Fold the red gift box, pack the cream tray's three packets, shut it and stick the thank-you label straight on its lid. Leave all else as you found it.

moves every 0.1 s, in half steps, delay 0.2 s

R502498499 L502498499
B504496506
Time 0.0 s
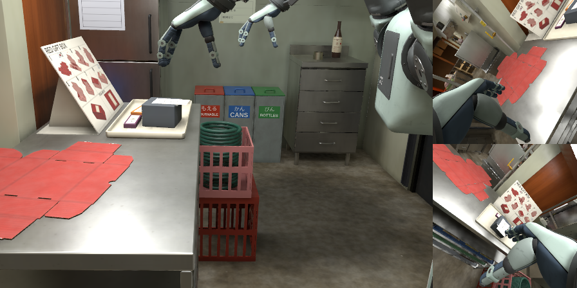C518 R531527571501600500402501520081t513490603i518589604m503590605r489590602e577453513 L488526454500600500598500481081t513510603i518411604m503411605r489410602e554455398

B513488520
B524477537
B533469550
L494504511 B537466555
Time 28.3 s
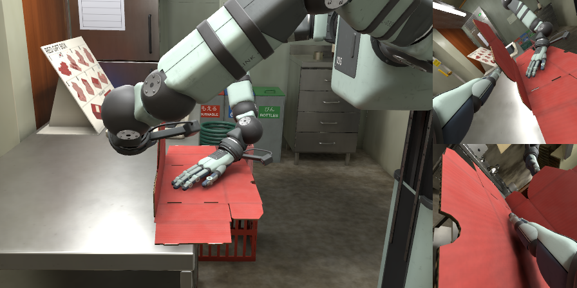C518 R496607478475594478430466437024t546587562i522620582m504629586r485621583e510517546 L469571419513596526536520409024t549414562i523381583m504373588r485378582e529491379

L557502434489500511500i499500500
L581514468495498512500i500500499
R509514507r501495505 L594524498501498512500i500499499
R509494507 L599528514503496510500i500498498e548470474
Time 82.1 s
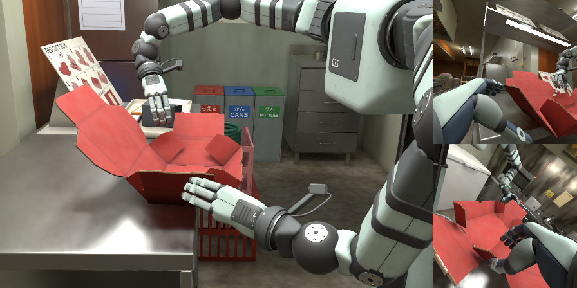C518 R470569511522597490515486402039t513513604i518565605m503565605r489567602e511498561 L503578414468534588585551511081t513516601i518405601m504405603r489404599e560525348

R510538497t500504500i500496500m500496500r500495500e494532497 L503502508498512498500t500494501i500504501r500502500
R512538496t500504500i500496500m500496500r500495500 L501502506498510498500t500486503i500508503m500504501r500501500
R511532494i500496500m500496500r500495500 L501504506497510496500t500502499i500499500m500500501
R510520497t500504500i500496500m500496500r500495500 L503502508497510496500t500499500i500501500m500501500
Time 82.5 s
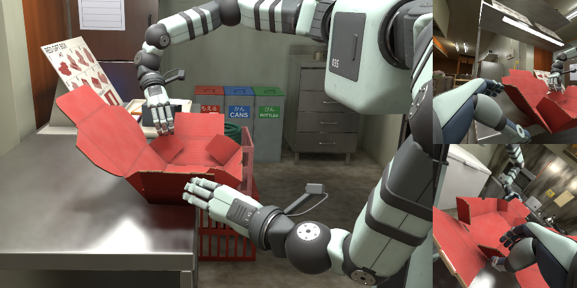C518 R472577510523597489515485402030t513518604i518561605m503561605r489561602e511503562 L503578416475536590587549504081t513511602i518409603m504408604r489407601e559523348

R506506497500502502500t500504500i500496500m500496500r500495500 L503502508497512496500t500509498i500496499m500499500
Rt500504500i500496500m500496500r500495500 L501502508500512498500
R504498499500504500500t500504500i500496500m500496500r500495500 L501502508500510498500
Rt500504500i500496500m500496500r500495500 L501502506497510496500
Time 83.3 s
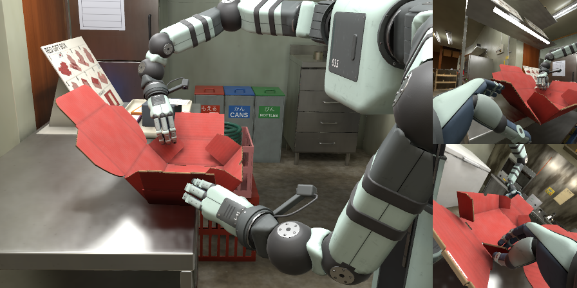C518 R473582509523597489513486402012t513526604i518551605m503551605r489549602e511506563 L503580418492539592589545489081t513513602i518409603m504409604r489408601e555521349

R526504497499504510500t499500500i500495500m500496500r500499500 L509492539497482521500t500501500i500498499m500498500r500499500
R531508492502510516500t500499500i500495500m500495500 L511488549495474525500t500504498i500492496m500496498r500496498
R526506486503516522500i500495500m500495500 L509488551493474523500t500506496i500491494m500494496r500494496
R522506483503520524500t501514496i499494498m500498499r500498499 L507488554489474522500t500507496i500490494m500493495r500493495
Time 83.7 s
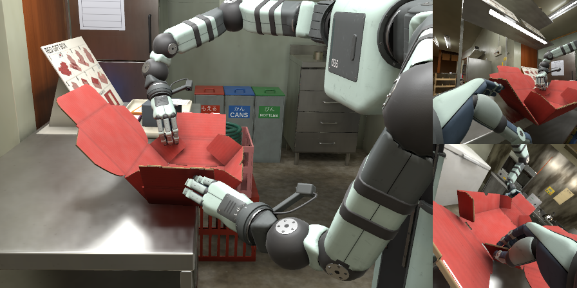C518 R476582508519598489512487402005t513529605i518547605m503546605r489545603e514506567 L503580423486540591586551490081t513515601i517409603m504406603r489405600e553523351

R519506479505522526500t503527489i498488494m500495497r501496498 L505488556487476520500t499501500i501499499m500502501r500502501e489542520
R519506477505522526500t505535482i498484490m501493495r501495498 L506490558486476516500t500499500i501498497m500501500r500501501e495550521
R519506479503522526500t505531483i499482489m501491495 L505492552487478512500t500502498i501493493m500498498r500498499e499554522
R515508480504522528500i500479488m501490494 L504496532493486505500t500505496i501493492m500494496r500494496e500536516
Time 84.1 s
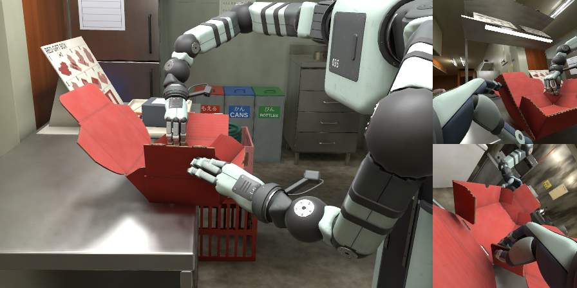C518 R480584504497600492498492400000t512533604i516544605m503543605r490544601e524509578 L504578436460543581576565502081t512520599i517405601m504402600r489402597e551534355

R513510478506522527500t503529484 L502498512i501491490
R511512476505522526500 Li501494493
R509514479503522524500 L502500498t500501499i500495496
R506520485503518520500 Li500499500
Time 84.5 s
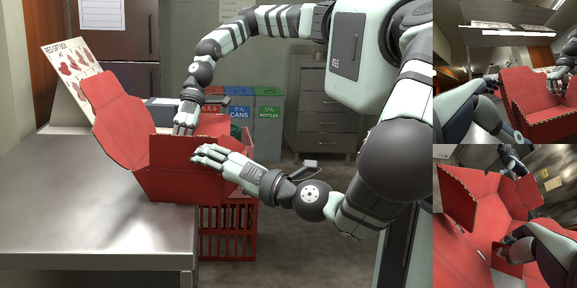C518 R482586500477597498483493402000t514535604i518544605m503543604r490543601e528511580 L504577442452546575573568506081t512524596i518396592m504397597r489397594e551538357

R505524489504512516500 Li500502503
R503518496 Li500502503
Li500502503
Li500502503
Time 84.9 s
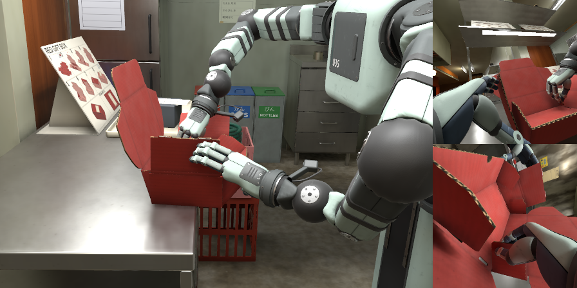C518 R483589497465593503472493404000t514535603i518545605m503543604r490542601e527514580 L504577442452545575573568506081t512525595i518394591m504397597r489397594e551538357

Li500502503
Li500502503
Li500502502
L500498502i500502502
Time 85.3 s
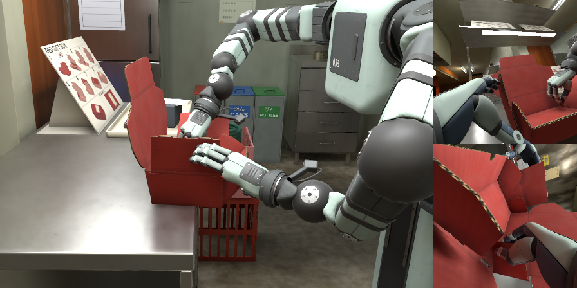C518 R483589496464593504472493404000t514535603i518545605m503543604r490541601e527515579 L504577442452545575573568506081t512525595i518395594m504397597r489397594e551538357

Rt501528484i498477487 Li500502501
L500500502i500502501
hold
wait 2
R498510502
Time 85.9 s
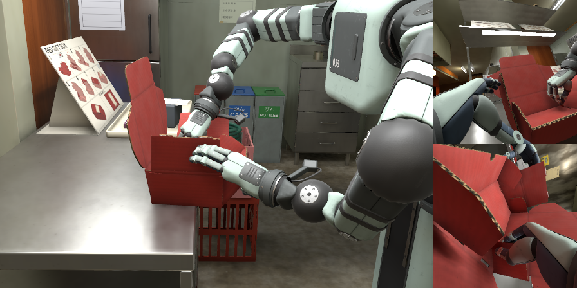C518 R483590496464593504472493404000t514535603i517545605m503543604r490541601e527515579 L504577442452545575573568506081t512524595i517398596m504397597r489397594e550538357

R498512502
hold
R499508504 Li501500500
Rt500527485i498476487m501492496
R499506504500500500500
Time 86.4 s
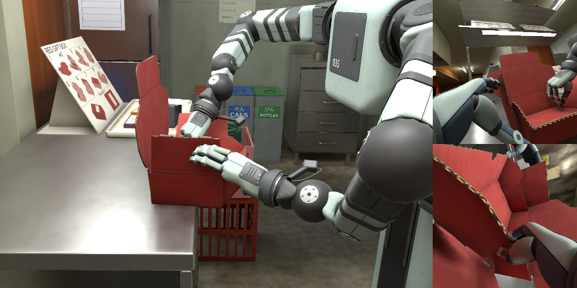C518 R483590496464593504472493404000t514535603i517545605m503543604r490541601e527515579 L504577442452545575573568506081t512524595i517398596m504397597r489397594e550538357

hold
hold
R498508502
R498512502 Li500500499
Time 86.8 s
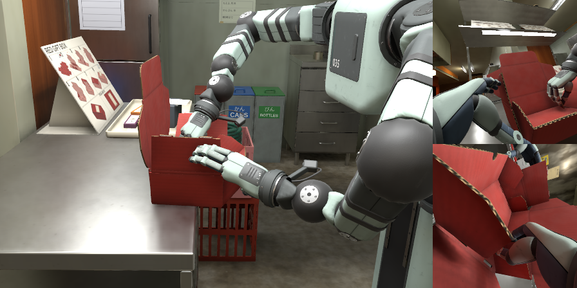C518 R483591496463593504472492404000t514535603i518545606m504543604r490541601e527515579 L504577442452546575573568506081t512524595i518398596m504397597r489397594e550538357

R498512502
hold
hold
L506498515494494503500t500502499i500498499m500498498r500498498e505520507
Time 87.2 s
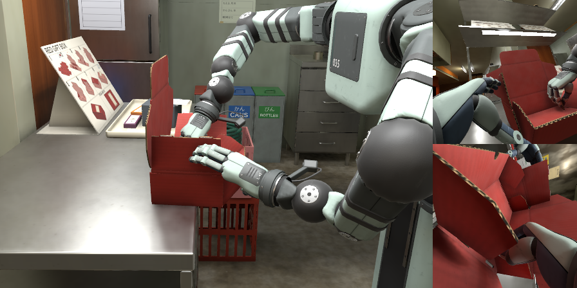C518 R483592496463593504472492404000t514535603i518545606m504543604r490541601e527516579 L504577442452546575573568506081t512524595i518398596m504397597r489397594e550538357

L510496531492486503500e509542519
Re502508500 L509496535494482503500i500498499e508552527
L504498528496482503500t500498501i500500501m500502501r500502502e506550529
L500498514498488502500t500498501i500499500m499500500e507534519
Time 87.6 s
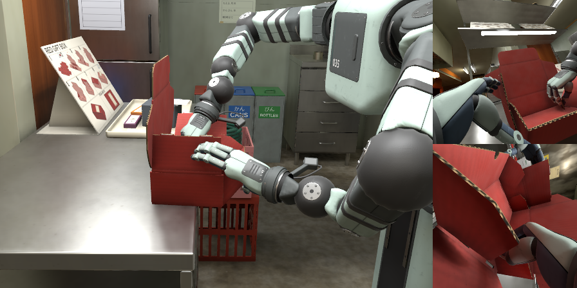C518 R483592496463593504472492404000t514535603i518545606m504543604r490541600e527516579 L505577445448547571572569507081t512525594i517396594m504396596r489395593e551543359

L499496504501494504500t501492504i500504502m500502501r500505504e509520509
L498496498501494506500t501495503i500503501e511516505
L498496498501494508500t501495503r500504502
L496494499501494508500i500501501r500502501e511514507
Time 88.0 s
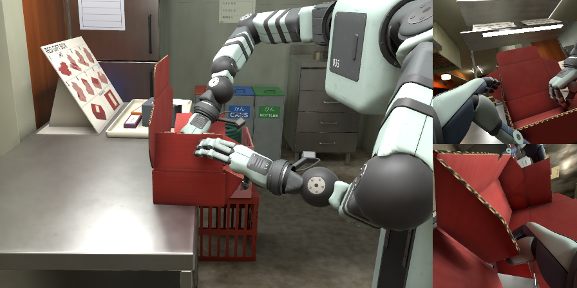C518 R483592496463593504472492404000t514535603i518545606m504543604r490541601e527517579 L505576448441547565570570513081t512524595i517396595m503396596r489397595e553550363

Rt499526485i497475485m500492496 L496496499501494508500
L498496498501494510500t500499501i500501501m500501501e513516506
L498496500501494510500t500498501i501502501m500502501r500501501
L496496501499494510500r500502501e513520510
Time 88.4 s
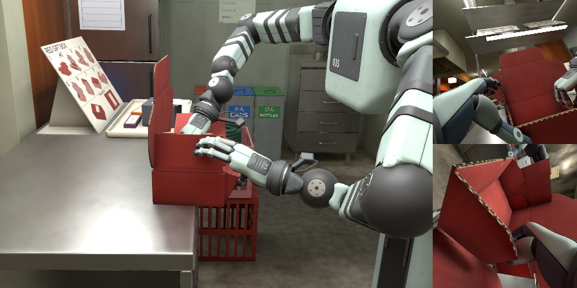C518 R483592496463593504472492404000t514535603i518545606m504543604r490541601e527517579 L504575448435543563565574516081t513519598i517398596m504397596r489401597e555554365

L496496501499492510500t500497501i501502501m500502501
L496498501501492510500r500502501e512522515
L494498501501492510500m500501501
Lt500498501i500501501
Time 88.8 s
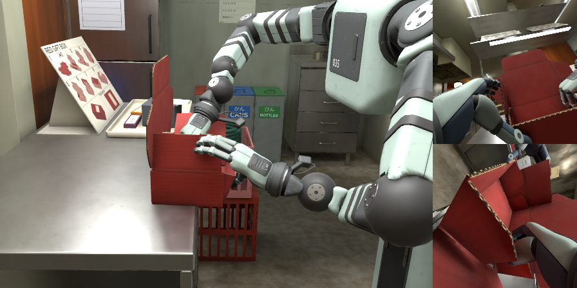C518 R483592496463593504472492404000t513534603i518545605m504542604r490541600e527517579 L502574448429538560559579519081t513518598i517400597m504399597r489402598e558558367

Lt500498501m500501501
Li500502501r500501501
Lt501497501i500502501m500502501
Lr500501501
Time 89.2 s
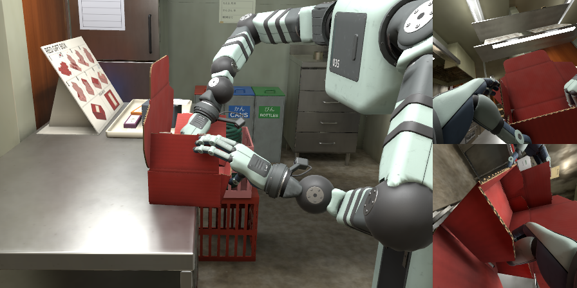C518 R483592496463593504472492404000t513534603i518545605m504542604r490541600e527517579 L502574448426535557555581522081t512517599i517401598m504401599r489404599e559560369

Lt500499500i500500501m499500500r500499499
Lt499504499i501498499m500497499r500495497
Ri497476486m500493497 Lt500506497i501497498m500496498r500493495
Lt500506497i501497498
Li501497498
Lt500499501i500501501m500501502r500502502
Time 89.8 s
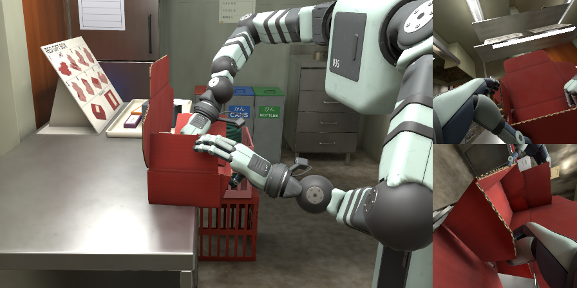C518 R483592496463593504472492404000t513534603i518545605m503542604r490541600e527517579 L501574448426535557555581522081t512521598i517400597m503399598r489399596e559560369

Lt501493504i500505504m500505504r500506504
Lt501490506i500509506m500509506r500510506
Lt501497502i500511507m500511506r500511506
Rt498527486r500500501 Lt501503498i500508504m500506503r500505503
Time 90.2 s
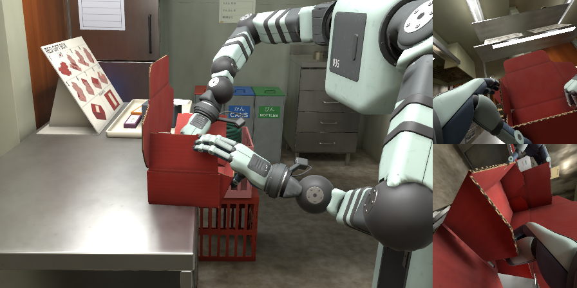C518 R483592496463593504472492404000t513535603i518545605m503542604r490541600e527517579 L501574448426535557555581522081t512520598i517400598m503400600r490401597e559560369

Li500508503m500506502r500504502
Lt500497500m500502500r500503501
Rr500497499 Lt500483506i500511504m500506501
Lt501470508i500518504m500508501
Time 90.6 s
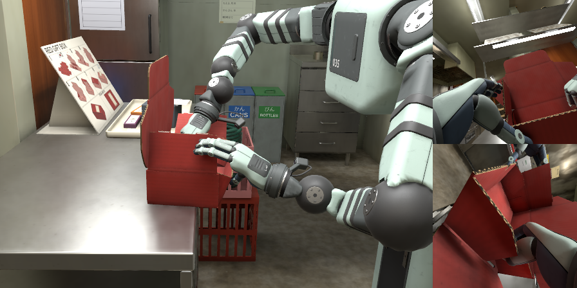C518 R483592496463593504472492404000t513534604i518545605m503542604r490541602e527517579 L501574448426535557554581522081t513520598i517410603m503410605r490410602e559560369

Lt501477506i500514503m500506501r500503500
Lt500487502i500509502m500505501r500504500
Lt499496500i501504500m500504500r500507500
Lt499499502i501506499m500508500r500508500
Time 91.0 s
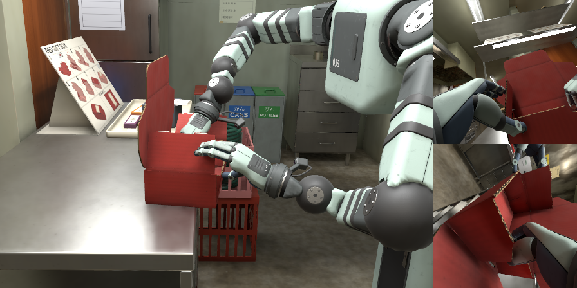C518 R483592496463593504472492404000t513534604i518545605m503542604r490540601e527517579 L502574448426535557555581522066t514498605i517423607m504417606r490413602e559560369

Lt499502501i501505498r500510500
Lt500500501r500510500
L500500502498502500500i500502500m500501500r500505500
L493500505496512499500i500500501m500499500r500498500e504486483
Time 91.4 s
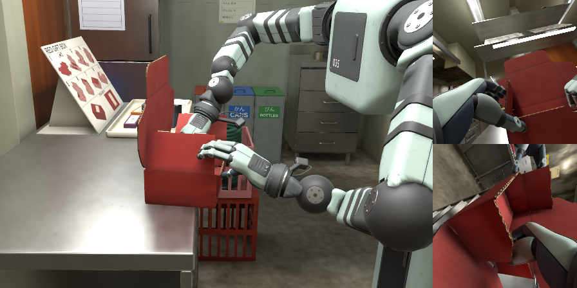C518 R483592496463593504472492404000t513534604i518545605m503542604r490540601e527517579 L502574447426535557555581522061t513499606i517426606m504424606r490423602e559560369

L487500506494522497500t499500500i500499501m500497500r500493500e498466468
L485498506493526495500t500501500r500493500e487454465
L485498508491528493500i500499501m500497500r500495500
L483498508491528493500t500501500i500499501m500498500r500497500
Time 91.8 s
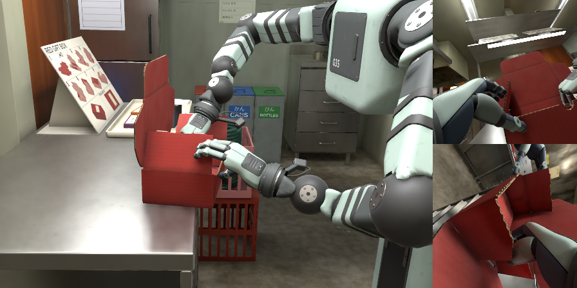C518 R483592496463593504471492404000t512534604i518545605m503542604r490540601e527517579 L500574448433538564558581513063t513499606i517425606m504423606r490422602e559557366

L483498508491526493500t500502500i501497501m500496500r500496500
L487500510490524489500t500508497i501492499m500491500r500493500
Ri497475485m501494497r501497499 L492502515492522485500t500512496i502489497m500490500r500493500
L494502517494520483500t500513494i502489496m500492499r500494500
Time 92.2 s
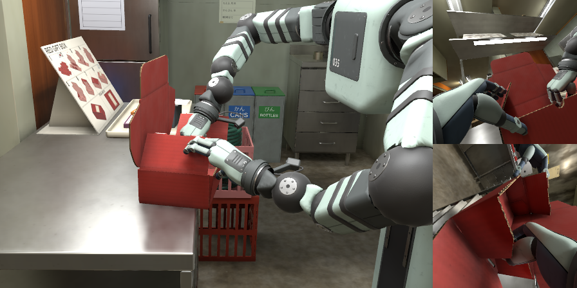C518 R483592496463593504471492404000t512534604i518545605m503542604r490540601e527517579 L497574450451547573564576494073t513504605i517418606m504418606r490416602e555544358

L496504515492518483500t500506498i502491497
L494504513489514481500
L494506513489510477500t500499501i501497499
L494506513491510475500t500497500i499504501m500501500r500501500
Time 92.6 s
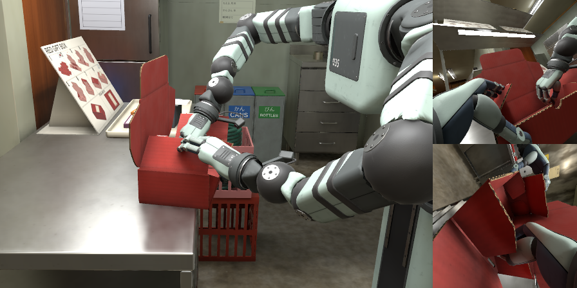C518 R483592497463593504471492404000t512534604i518544605m503542604r490540601e527517579 L496575453465555576571568483081t513515601i518409603m503410605r490410602e552538357

L494506513489510475500t500488503i499510504m500504501r500505500
L494508513487506478500t500479504i499515504m500507501r500506500
L493508511485502478500t500472504i499517504m500510502
L493508511483500476500t500479503i500510502m500507501
